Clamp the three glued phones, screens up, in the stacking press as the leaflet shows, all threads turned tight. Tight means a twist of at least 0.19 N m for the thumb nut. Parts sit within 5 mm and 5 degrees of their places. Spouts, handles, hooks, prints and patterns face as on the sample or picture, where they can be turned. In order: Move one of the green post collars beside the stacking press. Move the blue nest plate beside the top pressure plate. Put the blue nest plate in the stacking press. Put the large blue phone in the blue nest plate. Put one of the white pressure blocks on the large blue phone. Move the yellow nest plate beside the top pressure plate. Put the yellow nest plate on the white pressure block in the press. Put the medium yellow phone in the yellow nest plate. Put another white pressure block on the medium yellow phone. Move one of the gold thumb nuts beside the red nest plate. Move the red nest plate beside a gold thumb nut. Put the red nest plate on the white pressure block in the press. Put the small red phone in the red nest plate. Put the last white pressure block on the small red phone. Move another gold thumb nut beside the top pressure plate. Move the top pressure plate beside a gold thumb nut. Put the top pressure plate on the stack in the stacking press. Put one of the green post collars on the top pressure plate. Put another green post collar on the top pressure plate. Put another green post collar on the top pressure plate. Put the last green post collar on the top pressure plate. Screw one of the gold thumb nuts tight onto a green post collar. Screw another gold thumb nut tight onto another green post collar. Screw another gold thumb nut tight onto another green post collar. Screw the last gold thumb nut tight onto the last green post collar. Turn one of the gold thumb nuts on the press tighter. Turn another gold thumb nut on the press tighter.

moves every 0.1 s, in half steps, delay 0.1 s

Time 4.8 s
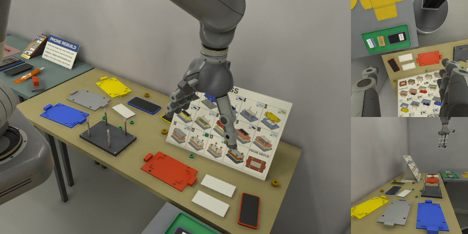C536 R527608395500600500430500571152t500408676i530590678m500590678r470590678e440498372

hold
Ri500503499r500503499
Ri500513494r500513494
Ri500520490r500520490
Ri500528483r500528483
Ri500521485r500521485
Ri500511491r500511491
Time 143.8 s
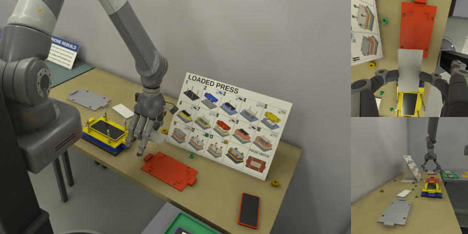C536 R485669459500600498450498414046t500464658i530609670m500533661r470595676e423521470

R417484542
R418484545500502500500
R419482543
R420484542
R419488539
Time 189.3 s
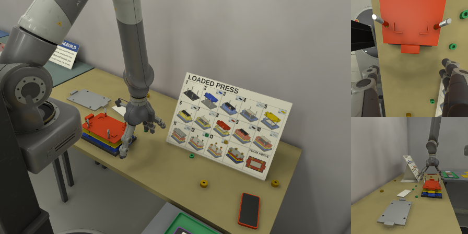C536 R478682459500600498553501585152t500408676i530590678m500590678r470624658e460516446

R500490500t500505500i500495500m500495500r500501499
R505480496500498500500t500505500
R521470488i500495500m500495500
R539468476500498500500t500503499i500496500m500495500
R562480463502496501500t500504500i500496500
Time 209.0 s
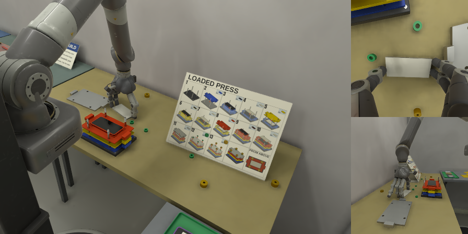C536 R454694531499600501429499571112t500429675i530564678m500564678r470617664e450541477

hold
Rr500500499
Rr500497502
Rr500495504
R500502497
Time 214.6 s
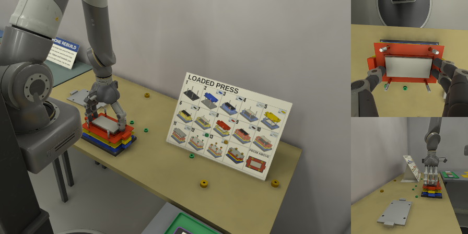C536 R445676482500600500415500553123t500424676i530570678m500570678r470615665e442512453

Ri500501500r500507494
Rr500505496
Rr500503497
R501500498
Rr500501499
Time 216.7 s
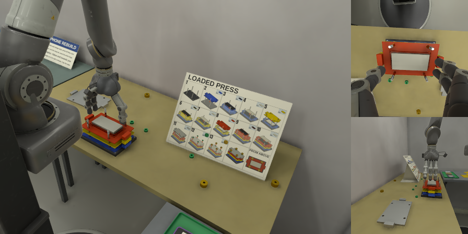C536 R446665482501600501415500553122t500426675i530572678m500572678r470624657e442505441

R537492516
R551504521
R565518526
R572528530500498500500
R559536531
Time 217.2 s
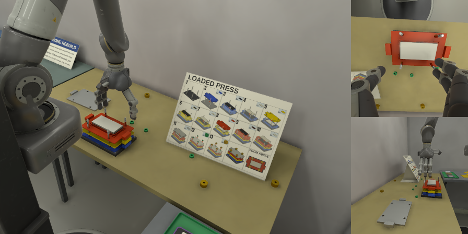C536 R460665487500600500415500553122t500426675i530572678m500572678r470624657e452510443

R538538529
R518530523501502498500
R507518515
R503508507
hold
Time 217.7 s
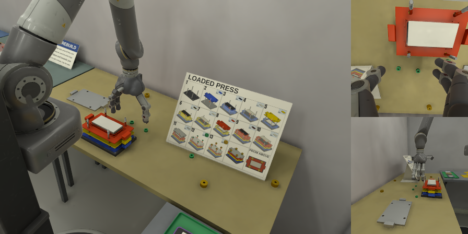C536 R467673493500600500415500553122t500426675i530572678m500572678r470624657e457516449

hold
hold
Rt500499501i500503500m500501501
Rt500494502i500517498m500506501
Rt500488502i500529493m500512501
Rt500485500i500541485m500515500
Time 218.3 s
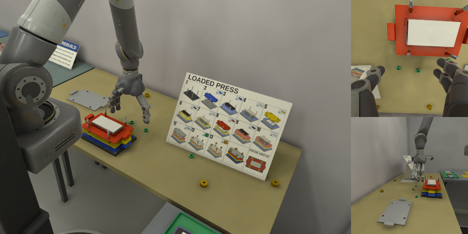C536 R467673493500600501415500553136t500419677i530588676m500579679r470624657e456516449

Rt500491500i500536482m500512499
Rt500493498i500522486
Rt500496499i500509492
Ri500503497
Ri500502498
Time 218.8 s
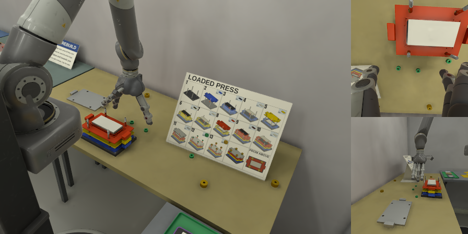C536 R467673493500600501415500553152t500408676i530623659m500590678r470624657e456516449

R500494500t500509500i500503497m500491500
R502484501t500512500m500488500
R509478508t500511500m500488500
R522476520t500509499m500489499
R539488535503502500500t500508500m500489500
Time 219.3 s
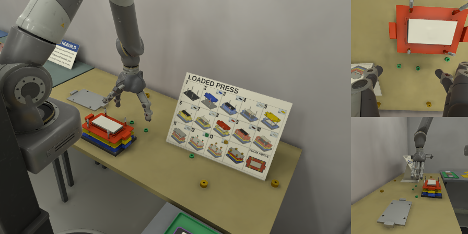C536 R470669495500600501415500553131t500420676i530621660m500575678r470624657e456514446

R556508549t500507500m500488500
R568524560503502500500t500506500m500488500
R579530565504504498500t500507499m500488500
R582532564505504496500t500508499m500488500
R583530563507504497500t500508499m500488500
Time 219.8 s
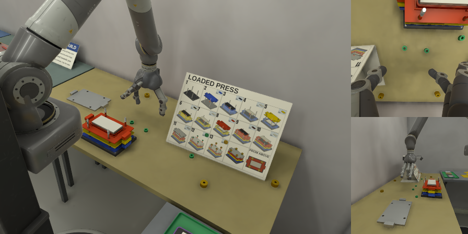C536 R489674511501600504417499556102t500431676i530621660m500557678r470624657e467526453

R584530561507504497500t500509500m500488500
R587530558505504496500t500509500m500488500
R590530556505504496500t500510500m500488500
R592528554507506497500t500510500m500488500
R593524548507506497500t500510500m500488500
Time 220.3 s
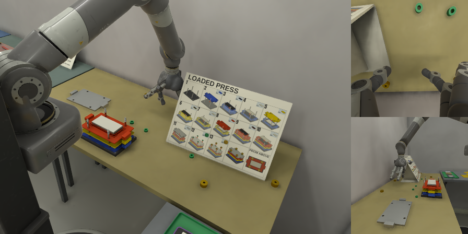C536 R513682527503600508420498559072t500443676i530621660m500539678r470624657e479545458

R598518541507504497500t500511500m500495500
R592504530507500497500t500512500m500495500
R583488514506496495500t500512500m500497500
R569484499506496495500t500512500m500497500
R549494493504496498500t500512500
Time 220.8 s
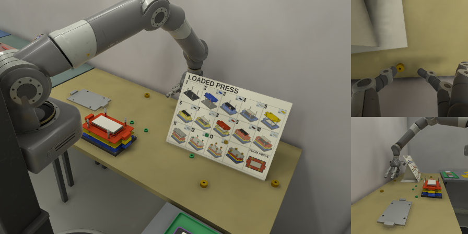C536 R536683533505599512419497559047t500459676i530621660m500530678r470624657e487558457

R532508493501496498500t500506499i500503498m500489498r500498502
R516516499t500503500i500504496m500499500r500501500
R503516500501498498500t500505499i500503497m500494499r500500501
R500508500t500503500m500505501r500500499
hold
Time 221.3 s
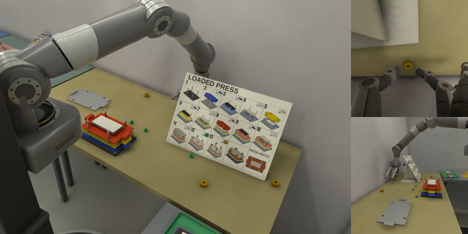C536 R541686532506599513418497557034t500468675i530624657m500525677r470623658e489562457

hold
hold
Rr500500501
hold
R500506500r500500501
R503514500
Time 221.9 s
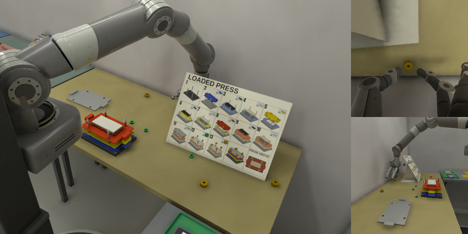C536 R541686532506599513418497557037t500468675i530624657m500529678r470625657e489562457

R503524500
R503532500
R500532500r500501499
R500522500
R500512500r500502498
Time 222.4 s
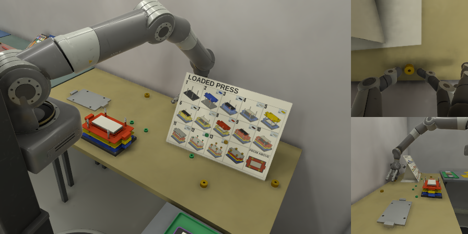C536 R541692532506599513418497557037t500468675i530624657m500529678r470623658e490567458

hold
hold
Rt500507501m500492500r500502498
Rt500500501m500498499
Rt500504499i500497502m500492498r500500499
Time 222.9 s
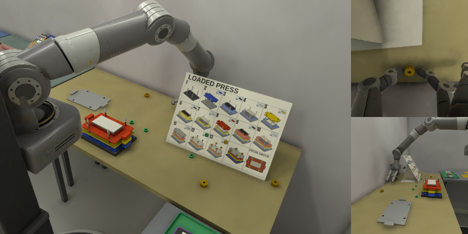C536 R542693532506599513418498557032t500471676i530624657m500526678r470623659e490568458

R497504500502500501500t500510497i500493506m500486495r500497503
R497504500t500513496i500492506m500482494r500493505
Ri500492506m500486496r500493506
Ri500492506r500492506
Ri500492505m500487496r500492505
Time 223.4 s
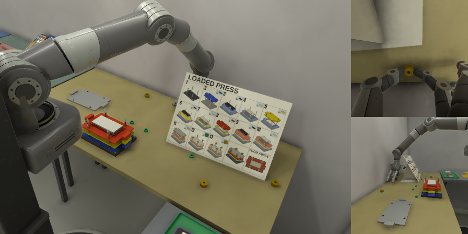C536 R541693532506599514418497557022t500475675i530615664m500520676r470614666e490568458

Ri500492505m500486495r500493505
Rt500510497i500492505r500494504
Ri500492505r500495503
Ri500492504r500499501
Ri500491504r500499500
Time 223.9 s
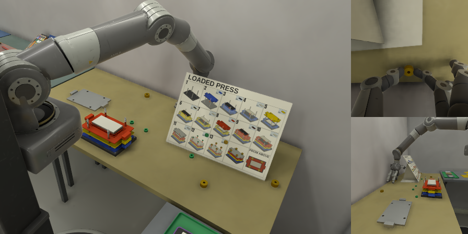C536 R541693532506599514418497557022t500475675i530603672m500520677r470604673e490568458

R497498500
R497490500
R489476502500504500500t500508498i500498501m500488496r500497502
R476464503500506500500t500504499i500498501m500494498r500495503
R453466504500510500500t500503500i500500501m500495499r500496502
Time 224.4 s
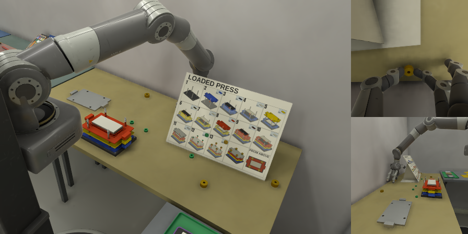C536 R540690533506599514419497559022t500475675i530595676m500520677r470603673e488563458

R431476505499516502500t500505499m500494498r500499500
R412488507499520502500t500507498m500491497
R403494510497522500500t500508498m500489497r500498500
R398496510497524500500t500509497i500499500m500488495r500497501
R397496511499524502500t500510497m500486495r500496502
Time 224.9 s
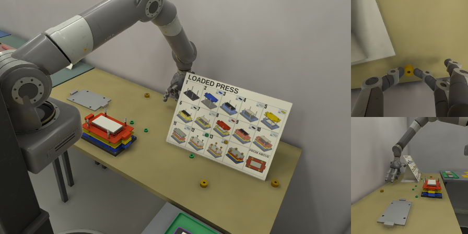C536 R518685535508599512430497572022t500475675i530595676m500520677r470598675e476549464

R398496510499524502500m500485495r500497501
R398494510500524500500t500511497m500485495
R398496510498522499500
R397496508497522500500
R397496511499524502500m500484494e417478532
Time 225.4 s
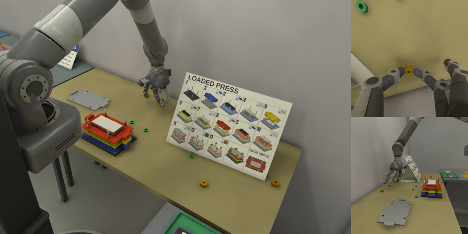C536 R493685537510599510446497584021t500475675i530594676m500520677r470594676e460541471

R398496510500524500500e413480530
R398496510500522500500e415484524
R398496510500522500500e417488521
R400496511498524499500e420492517
R404500509498522499500
